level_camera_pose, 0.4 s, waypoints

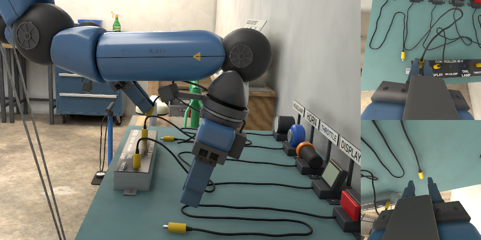R 30 268 603, -29 96 3, -10 0 -99, 36. L -75 231 1027, 67 73 -13, -19 0 -98, 13. Base. Camera 1201, 1 25 97, 100 -4 0
R507567401471596503490500401036 L481558507567573487481500402013 B500500500

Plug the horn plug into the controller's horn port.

L478559507582554482479499402000
